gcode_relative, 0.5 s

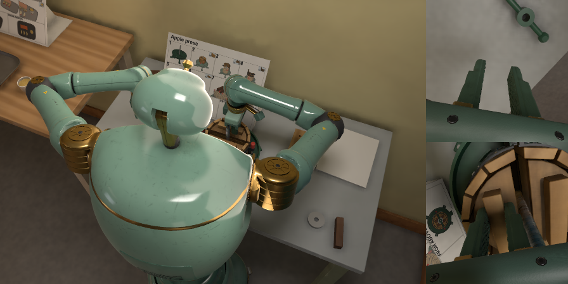R 398 -99 940, 0 -1 -100, -98 18 0, 19. L 376 218 939, -1 1 -100, -99 -13 0, 28. Base. Camera -357 -201 2015, 53 13 -84, 21 -98 -2

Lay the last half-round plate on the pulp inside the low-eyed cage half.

T1 G91 G1 X0.2 Y-0.5 Z-3.7 A0.0 B0.0 C0.0 S34.2
